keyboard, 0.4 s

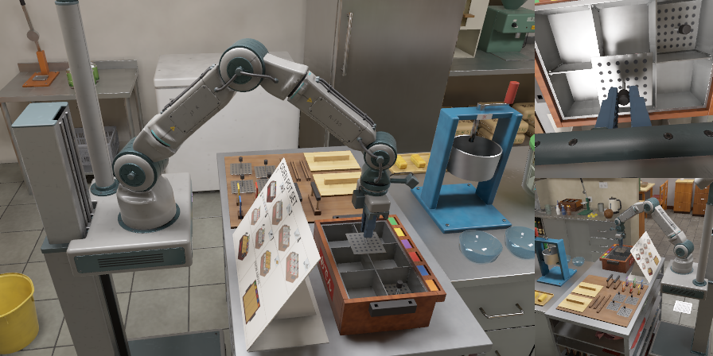R 257 680 865, 0 100 0, 11 0 -99, 13. Base. Camera 859, 1 52 85, 100 -1 0

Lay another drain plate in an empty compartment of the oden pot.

> a15 f5 s77 x13
